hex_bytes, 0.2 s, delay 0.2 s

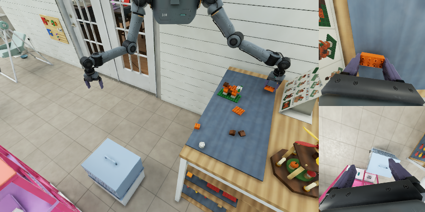R -520 751 1004, 0 100 0, 100 0 -6, 94. L 839 779 984, 0 100 0, -73 0 69, 63. Base. Camera 1698, -2 70 72, 100 2 0

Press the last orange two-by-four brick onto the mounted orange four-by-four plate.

8008008008008008000008BC88273380E7F799C70D800800800
